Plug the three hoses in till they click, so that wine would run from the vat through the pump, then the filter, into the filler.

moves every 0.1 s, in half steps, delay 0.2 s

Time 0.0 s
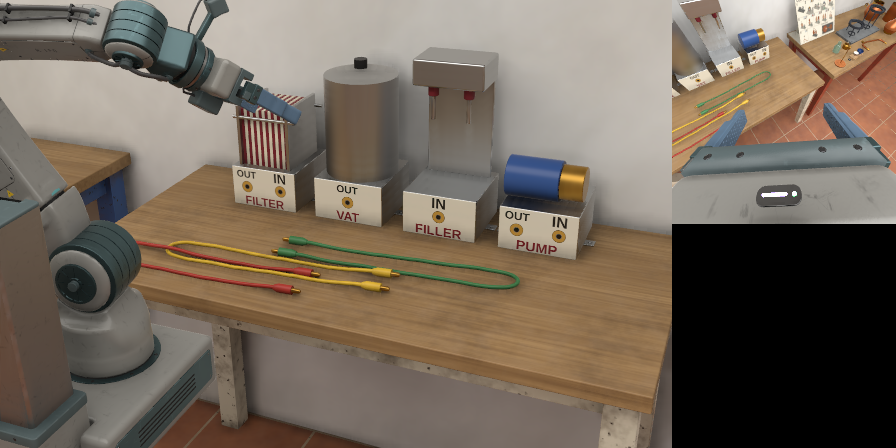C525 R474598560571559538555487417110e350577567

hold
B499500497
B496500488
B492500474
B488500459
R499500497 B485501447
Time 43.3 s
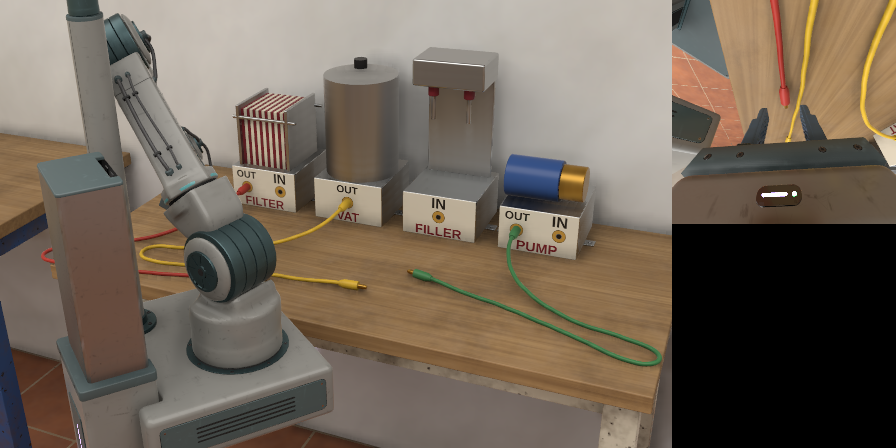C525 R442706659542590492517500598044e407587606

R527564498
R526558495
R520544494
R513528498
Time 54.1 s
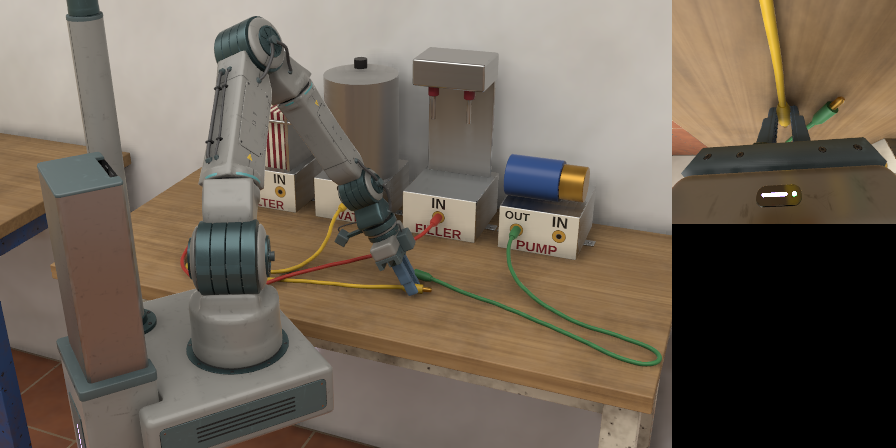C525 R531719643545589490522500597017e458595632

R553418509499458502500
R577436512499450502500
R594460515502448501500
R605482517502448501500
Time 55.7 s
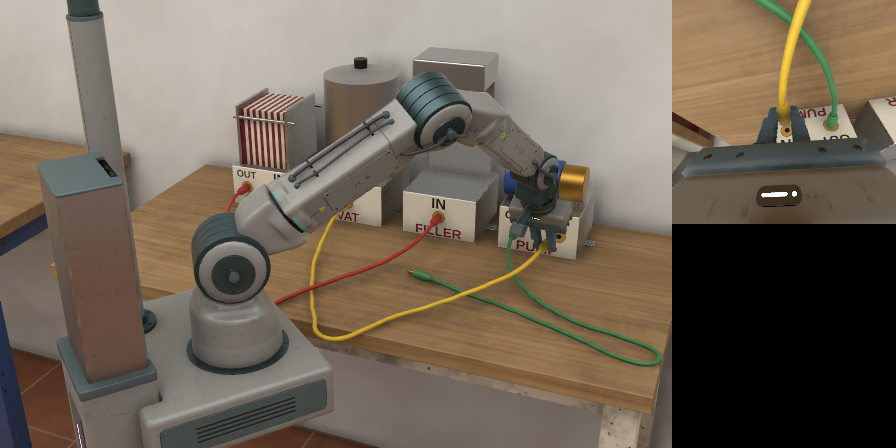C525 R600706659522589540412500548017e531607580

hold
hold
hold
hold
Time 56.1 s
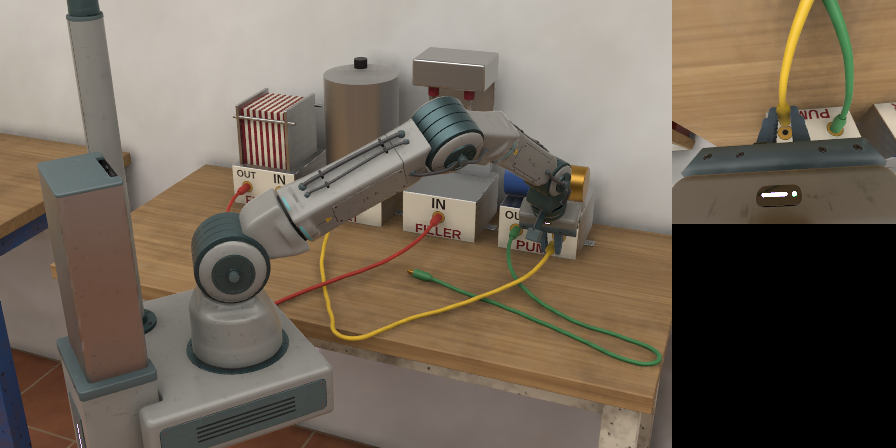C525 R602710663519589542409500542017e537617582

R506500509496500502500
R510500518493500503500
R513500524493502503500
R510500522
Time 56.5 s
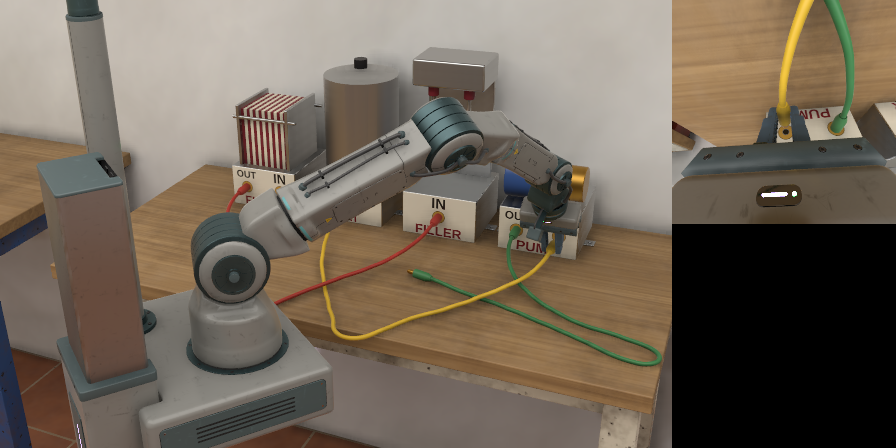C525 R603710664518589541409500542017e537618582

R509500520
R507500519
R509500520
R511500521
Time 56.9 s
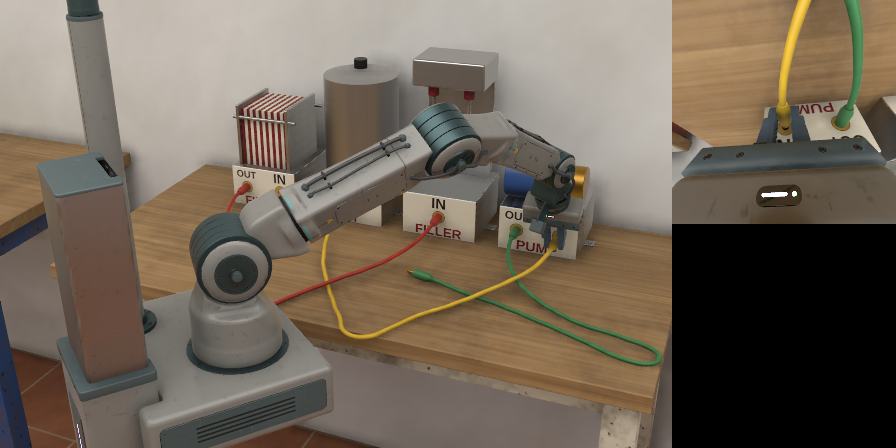C525 R605710668518590539409500543017e537622588

R512502526
R515502530
R516502531
R519502537
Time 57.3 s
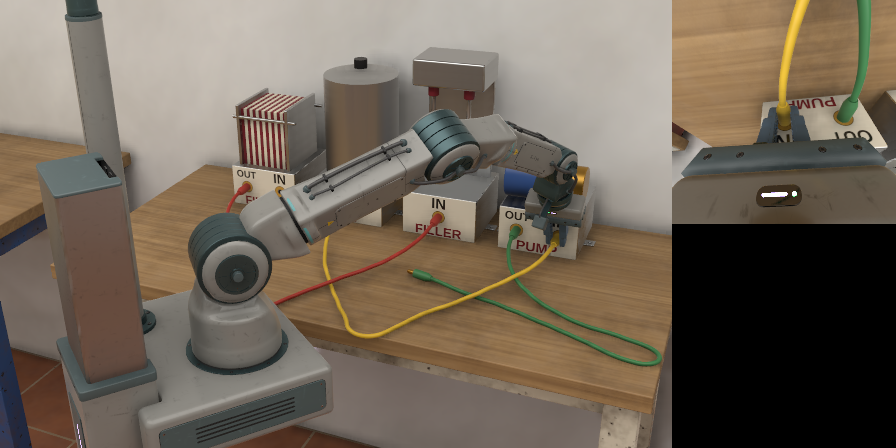C525 R607710671517591538409499542017e537626591

R520502540502500497500
R518500536
R510500522
R504500512
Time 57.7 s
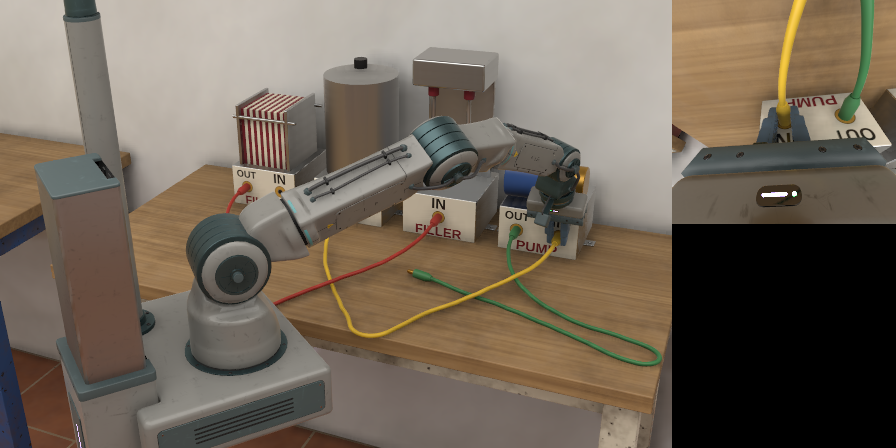C525 R607710672515592536409499542017e537629594

R499500502
R498500496
hold
R499498502
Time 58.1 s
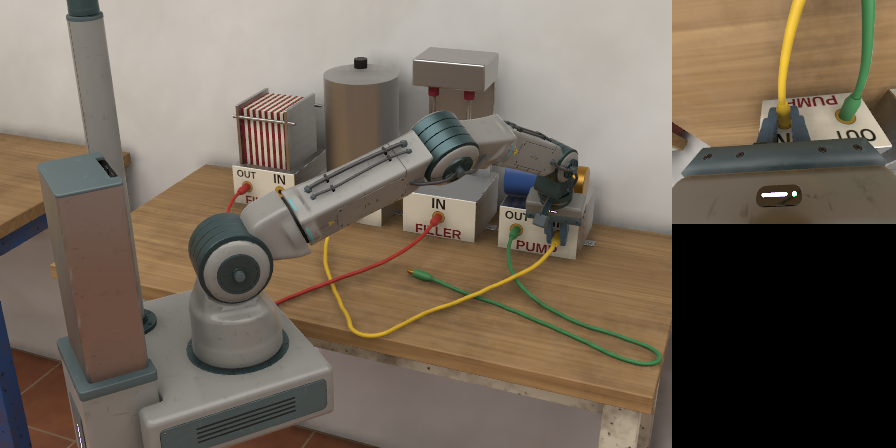C525 R607710673518591537409500542017e537627593

R501498503
R502498501
hold
hold
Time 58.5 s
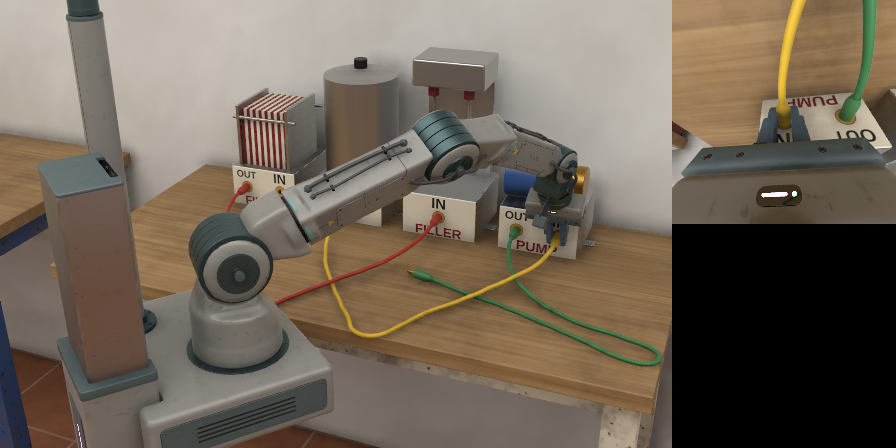C525 R607710673518591538409500542017e537626593

R500498500501500498527
hold
hold
hold
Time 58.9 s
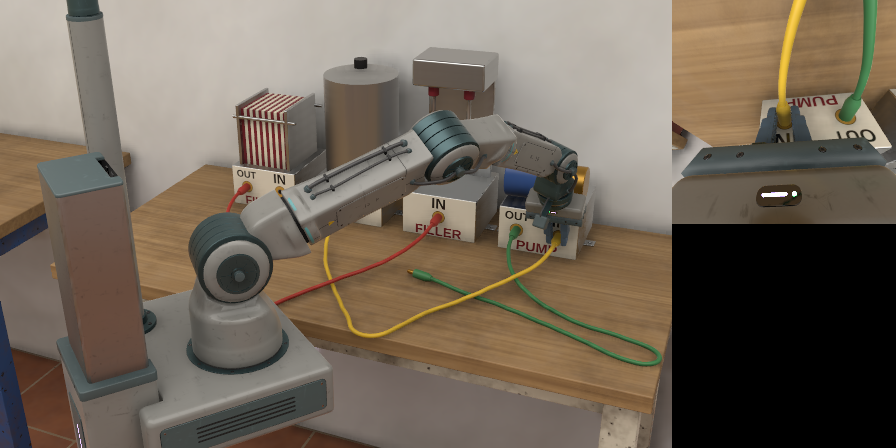C525 R607710673518591538409500542035e537626593

R496488495
R489462484
R472440473502488501500
R449434464502466501500
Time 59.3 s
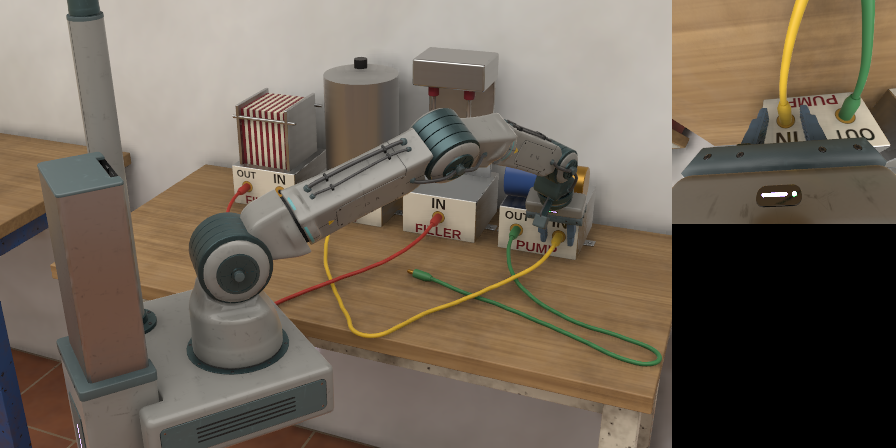C525 R607708672518590538409501542044e537625592

R427450463500450500500
R409472466500444500500
R395492469502442501500
R391500471501442503500
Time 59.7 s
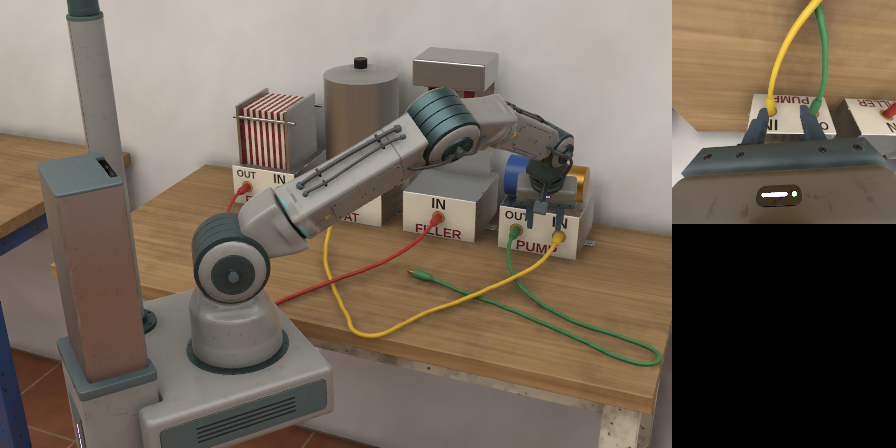C525 R596697665509590542402501519044e535613581

R392504470501442503500
R391504471502442501500
R392506470502440501500e501498452
R392508470501442503500e503502460
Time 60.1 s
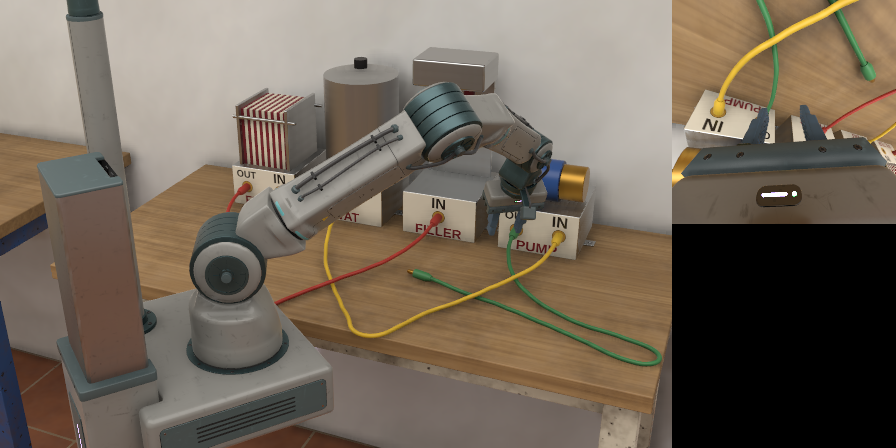C525 R574697659491590543402500479044e534607569

R393514472501442503500e504506470
R395524476501442503500e506510483
R412532484501448503500e512520496
R435538496499458502500e516526508
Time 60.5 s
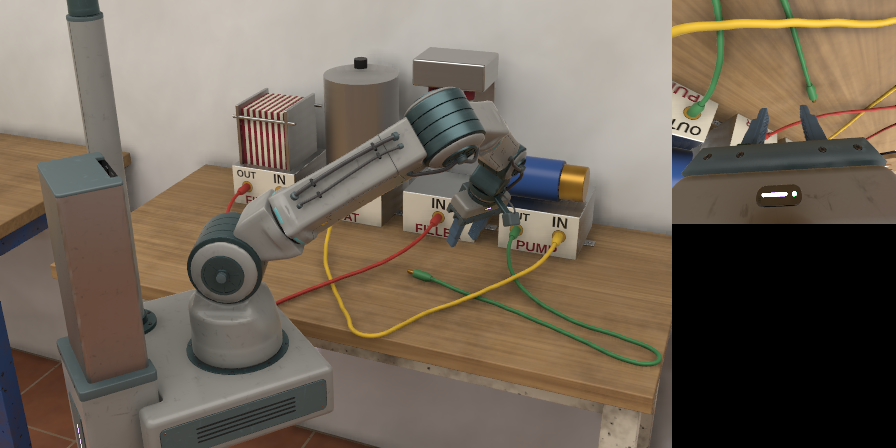C525 R552699653475590536418500442044e534607560

R461532502500472500500
hold
hold
hold
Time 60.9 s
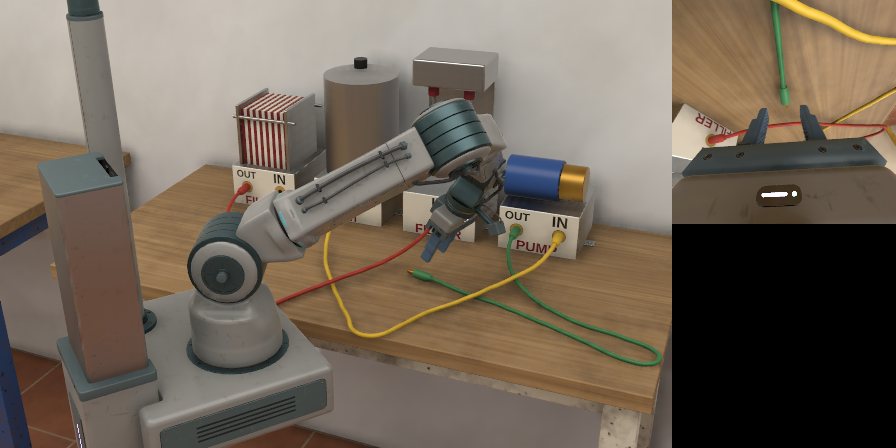C525 R540706652466590529436500423044e536611561

hold
R494524506
R486548512
R480564518
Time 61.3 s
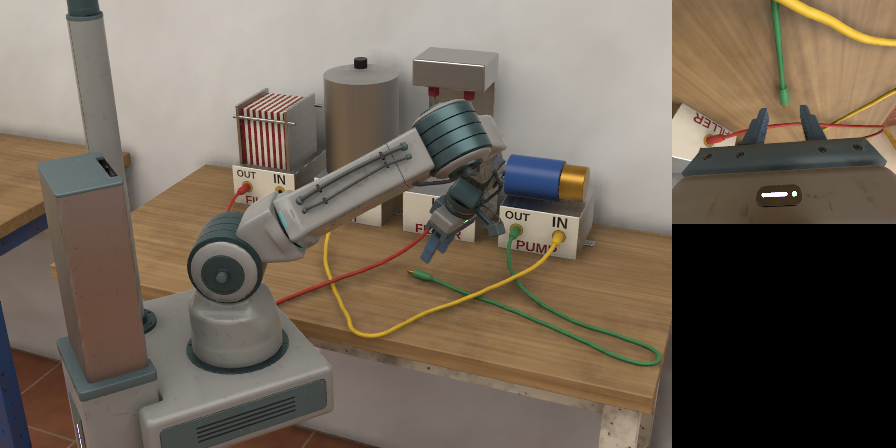C525 R540706652466590529436500423044e537611561

R480558518
R484544511500502500500
R489528507
R493512503
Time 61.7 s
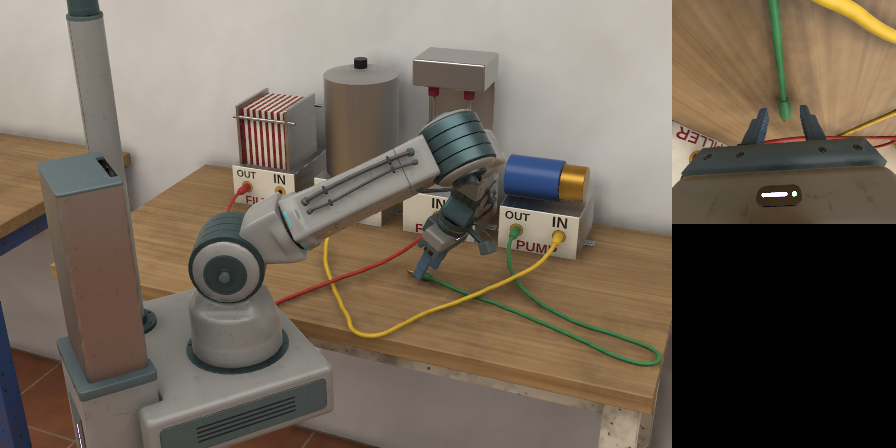C525 R537718656466589529436500423044e539617566

hold
hold
hold
R502500501500500500460
R502500501500500500460
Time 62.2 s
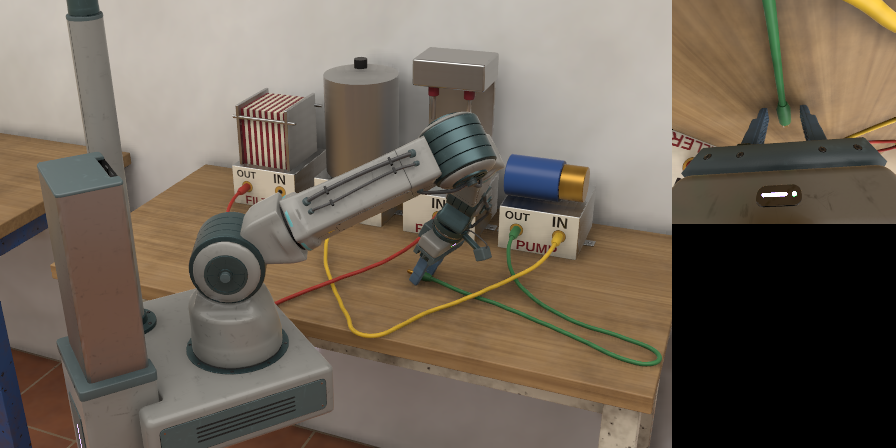C525 R535720656466589529436500423044e540618568

R500500500500500500460
R498500499500500500482
R498496499
R494472506500504500500
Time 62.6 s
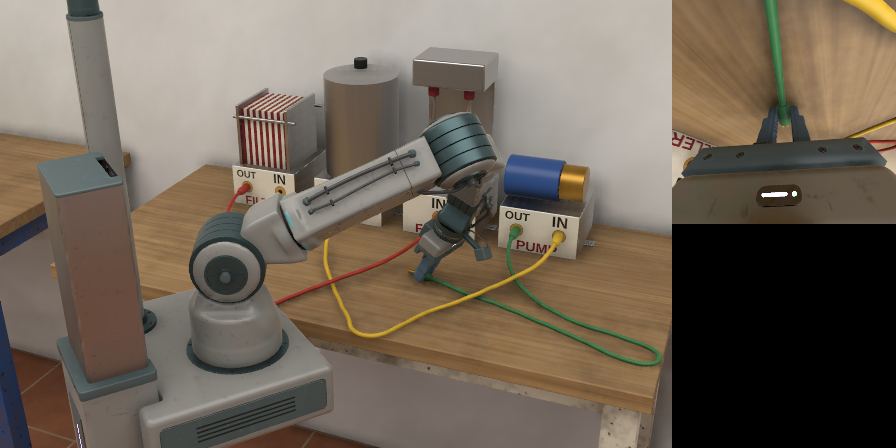C525 R536720656466589529436500423017e540618568

R486442512500508500500
R470416522500518500500
R457410532500528500500
R438428549500534500500
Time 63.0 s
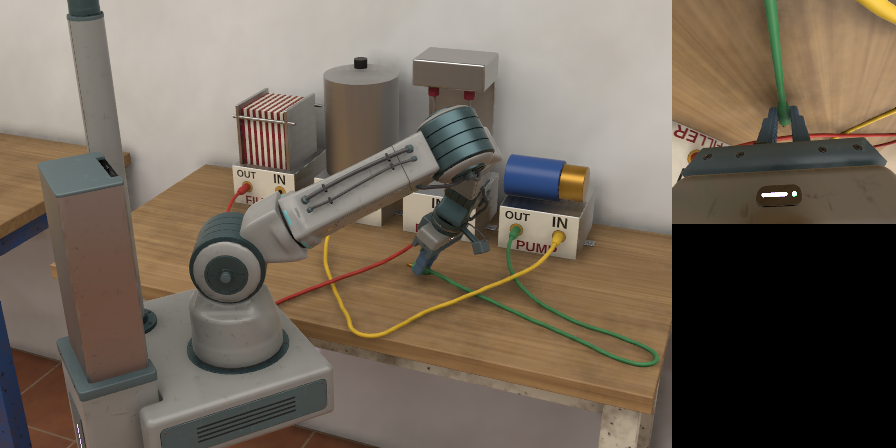C525 R534715657467589530434500425017e538614567

R419456561500536500500
R410482567500536500500
R407494568500534500500
R407498568500534500500
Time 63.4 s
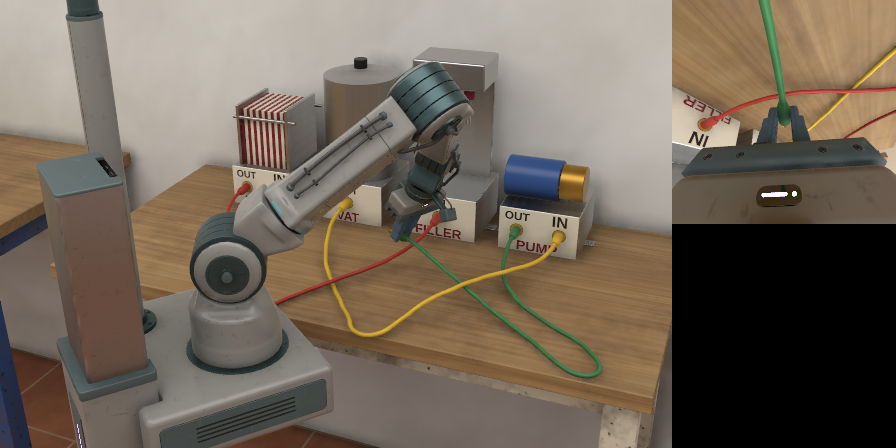C525 R522700666474589536419500442017e527599572

R408498571500534500500
R408498571500536500500
R407500568498534499500
R408500566498534499500
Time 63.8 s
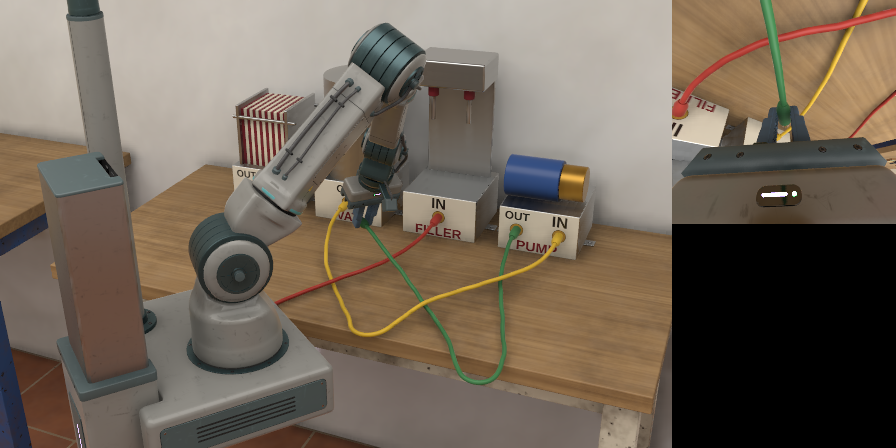C525 R503699681483589542407500463017e512589590

R411498565501534498500
R411498565501534498500e378490571
R411498565500534500500
R409500564500534500500
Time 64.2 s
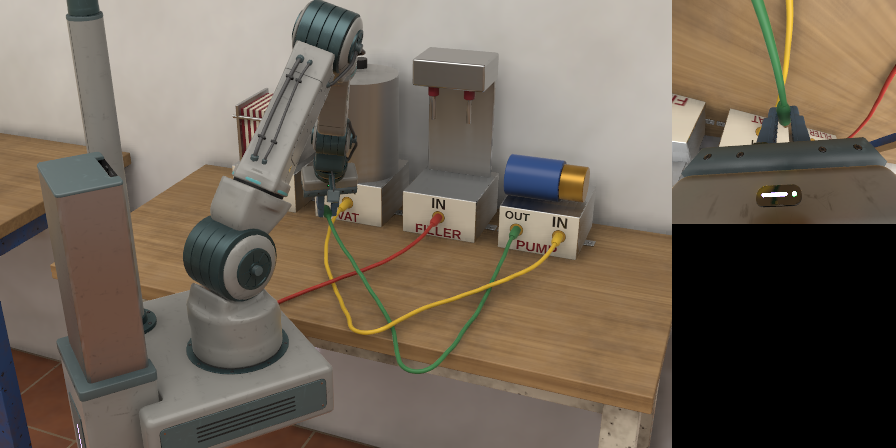C525 R485700695494590544401500486017e489583608

R407498568500534500500
R406500570501534498500
R412506573501536498500
R426524579500536500500
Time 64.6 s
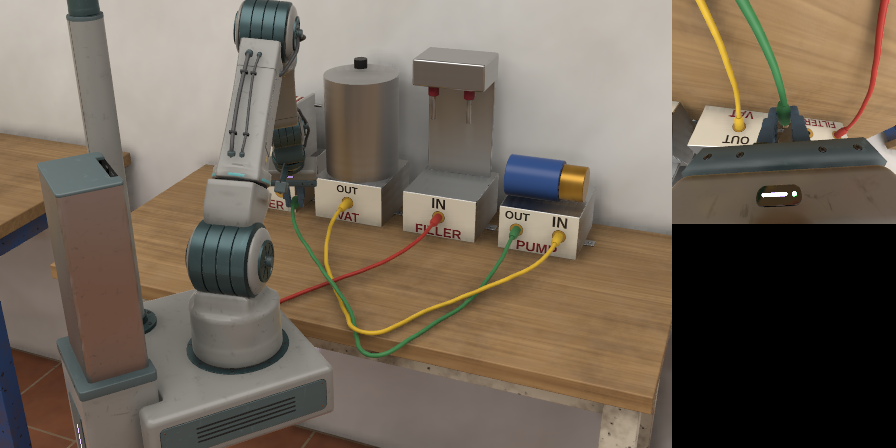C525 R467700708504590544400500510017e464584620

R447538587500534500500
R477548577500526500500
R498544557500518500500
R507528530
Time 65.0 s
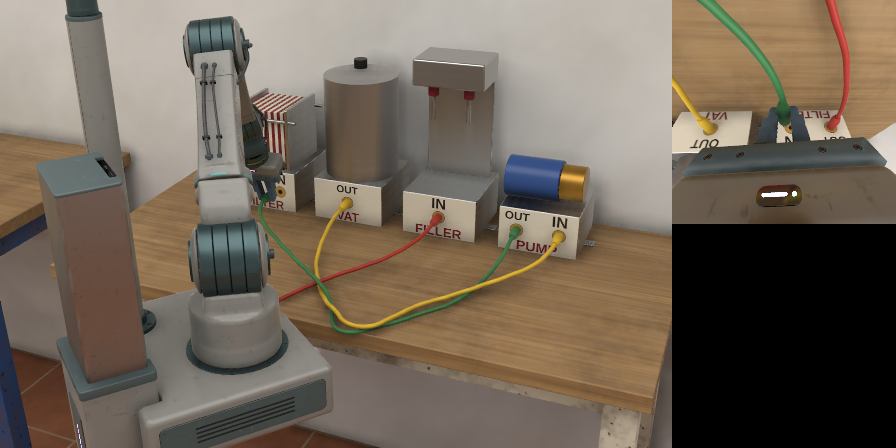C525 R452704724515590542406500534017e442595632

R504510512502504501500
hold
hold
R500500500
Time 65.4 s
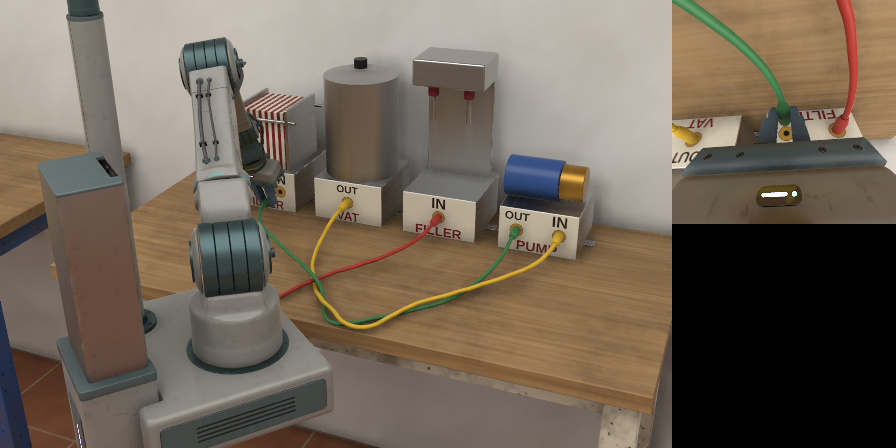C525 R452710732518590540409500541017e440604638

hold
R503498507
R508498514
R509498520
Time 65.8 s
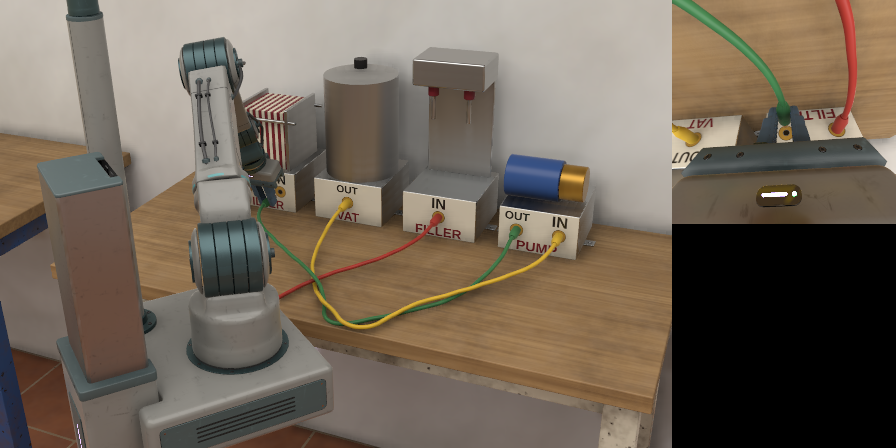C525 R452710732518590541409500541017e440604638

R511500521
R509498520
R509498520
R509500520
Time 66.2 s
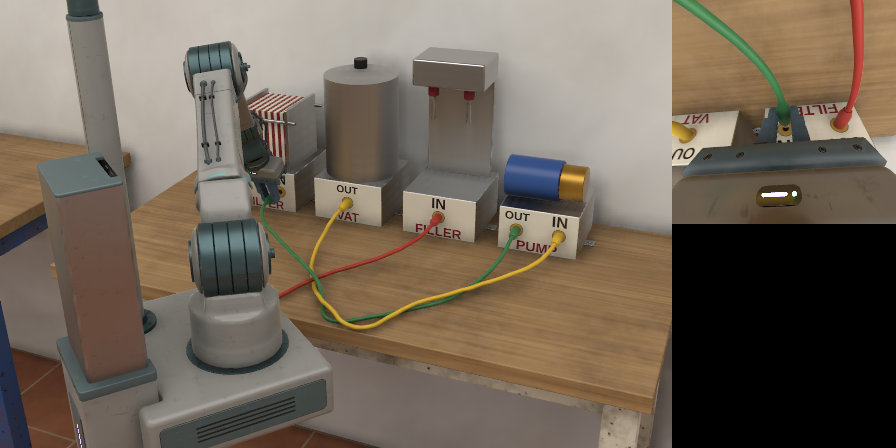C525 R454710736518590540409500541017e441606640

R510500522
R511500525
R512500531
R513500533
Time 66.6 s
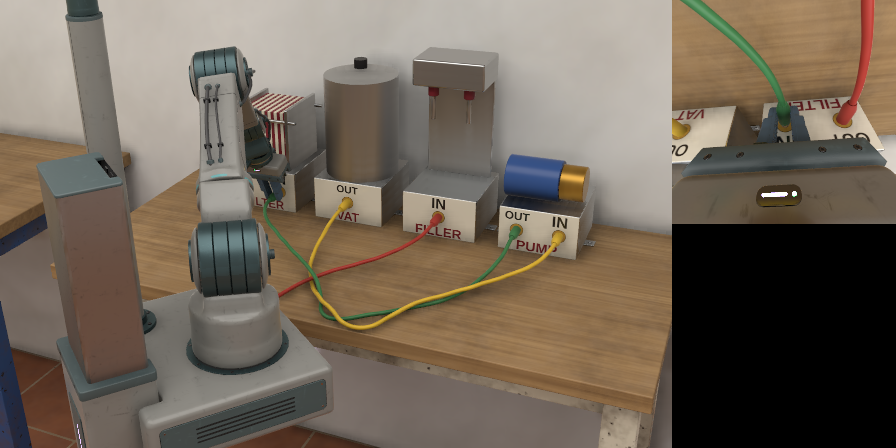C525 R455710739518590540409500542017e443609642

R515500537
R516500540
R516500540
R511500528
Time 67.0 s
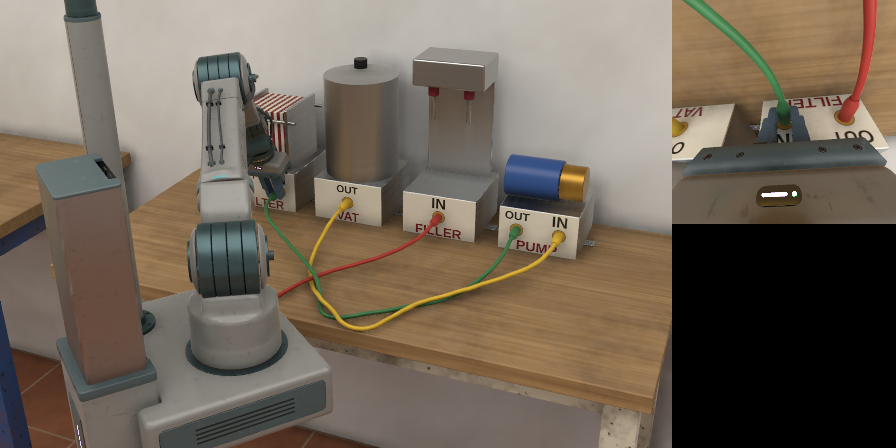C525 R456710741518591537409501542017e445612644

R504500512
R501500503
R499500495
hold
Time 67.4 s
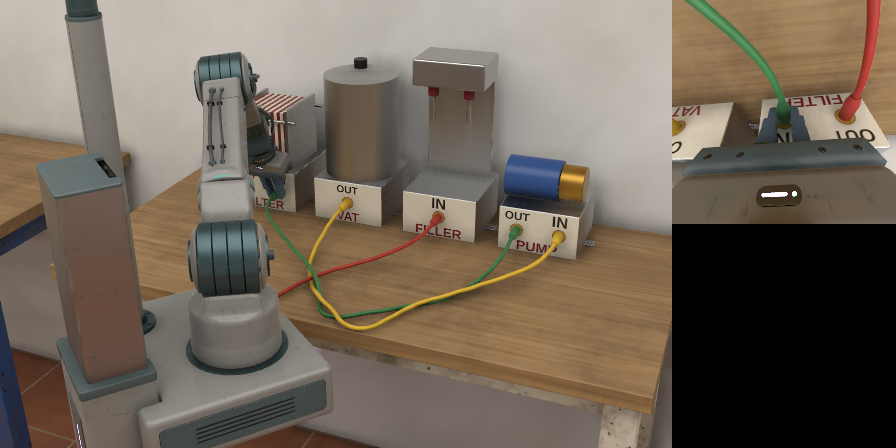C525 R456710742518590539409500541017e445612644

R500498500
hold
hold
R500498500501502498527
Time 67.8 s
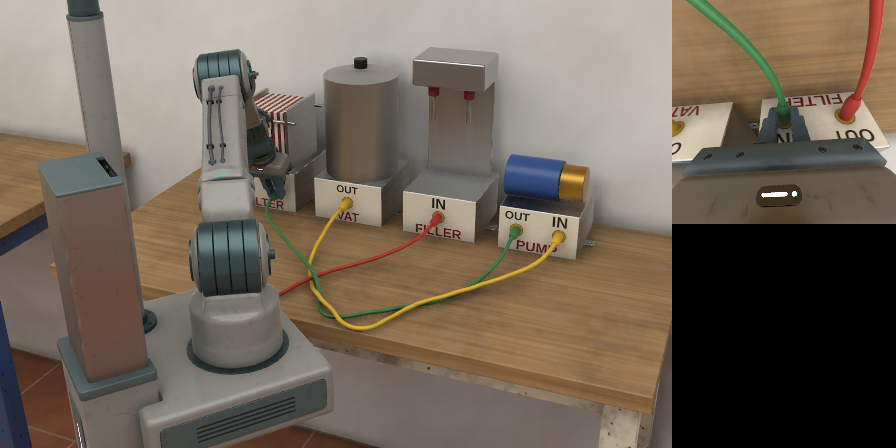C525 R456710742518590541409499541017e445610643

hold
hold
hold
R501500498
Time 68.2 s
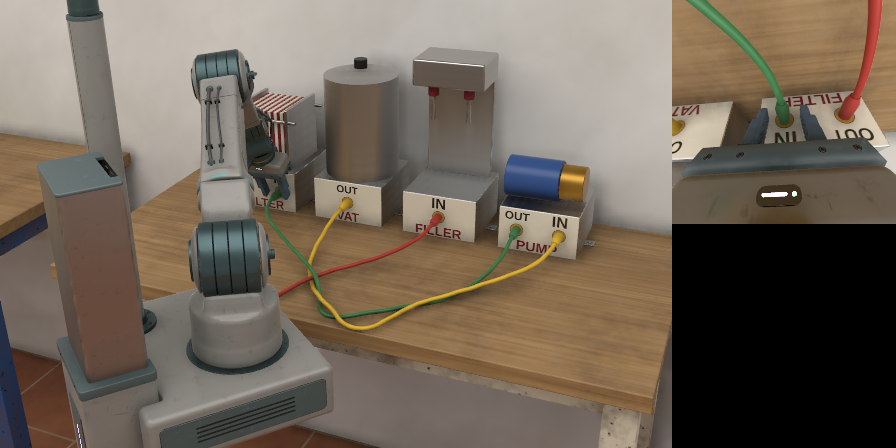C525 R456709742519589541409500542044e444610643

R496484491
R493462481
R485438467
R481426458
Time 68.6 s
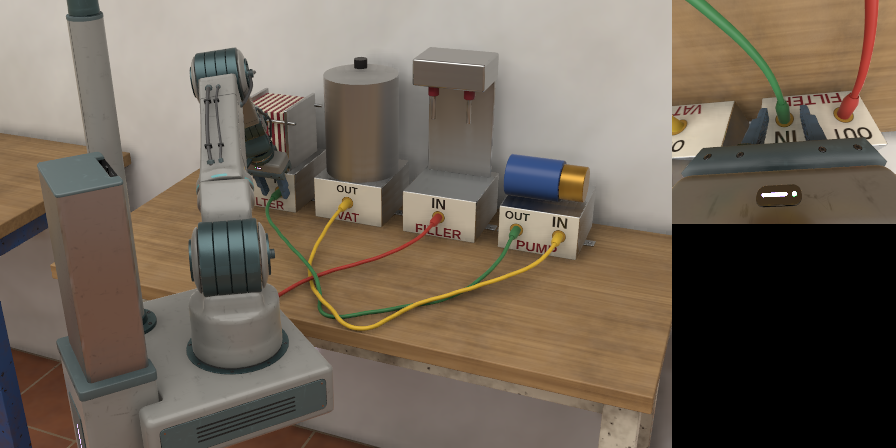C525 R456708741519589541409500542044e443609642

R479422450
R477424446
R476428443
R474434442
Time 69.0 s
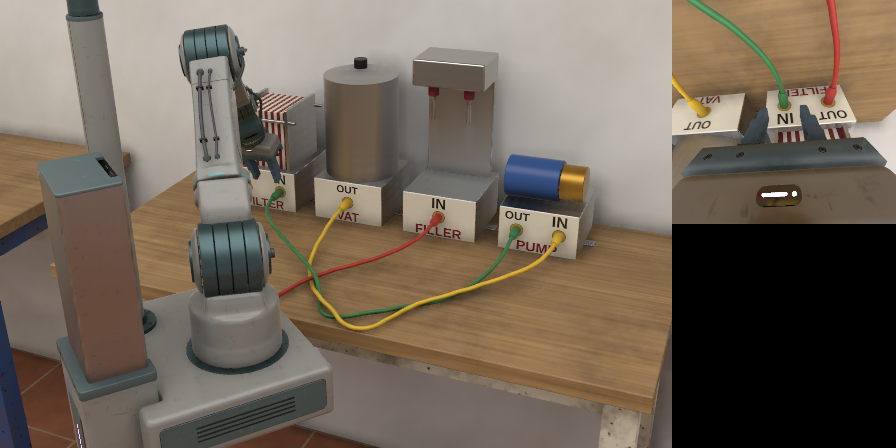C525 R452693732519589541409500542044e441597633

R479446450
R483460462
R491478480
hold
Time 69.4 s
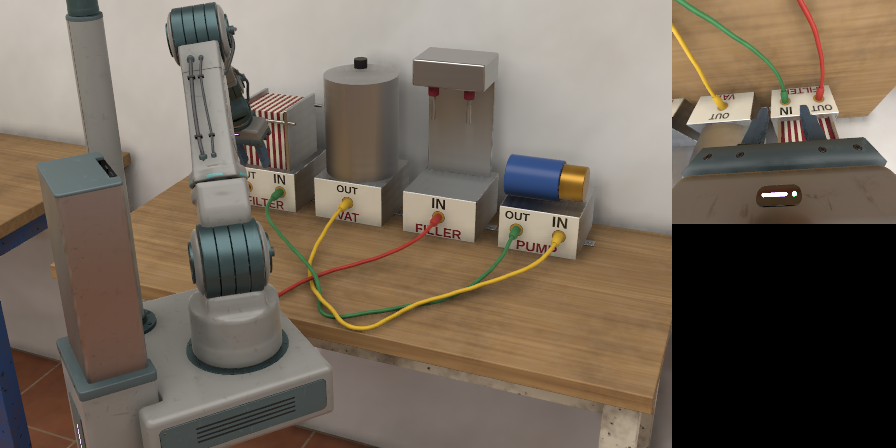C525 R447680721519589541409500542044e439585621

hold
hold
R501500498
hold
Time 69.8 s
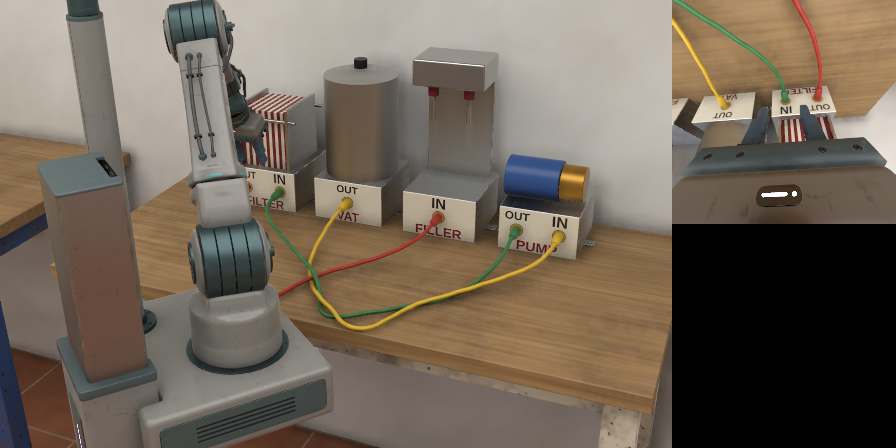C525 R446679720519589541409500542044e439583619

hold
hold
hold
hold
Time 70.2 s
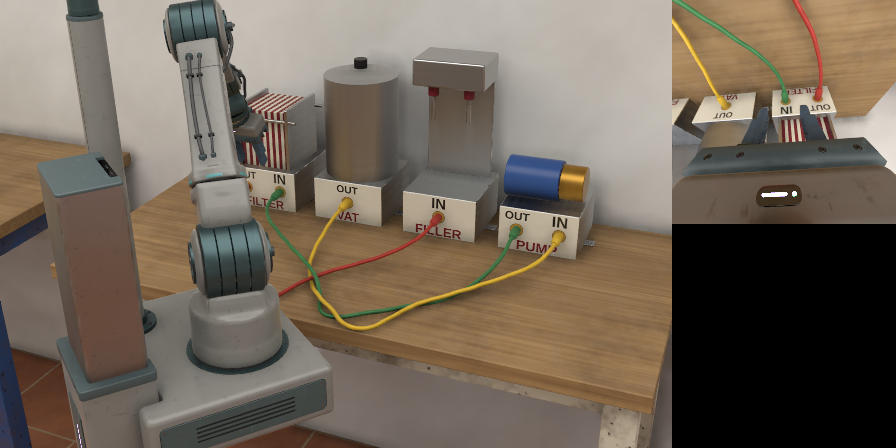C525 R446679719519589541409500542044e439583619

hold
hold
hold
hold
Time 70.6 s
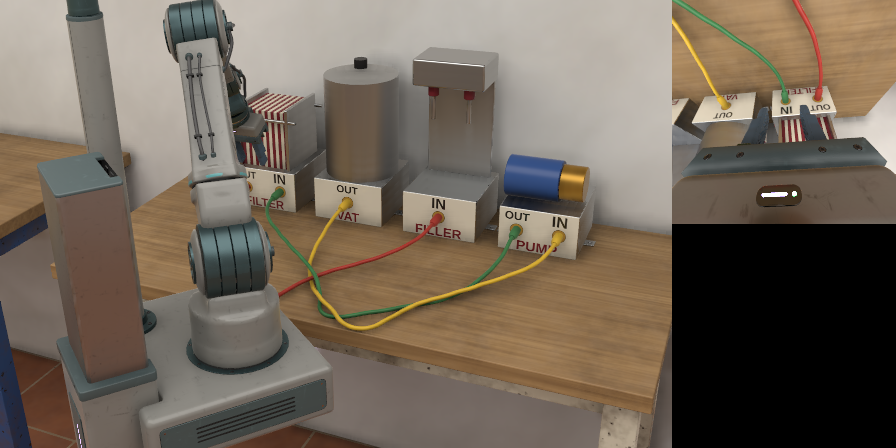C525 R446679719519589541409500542044e439583619

done
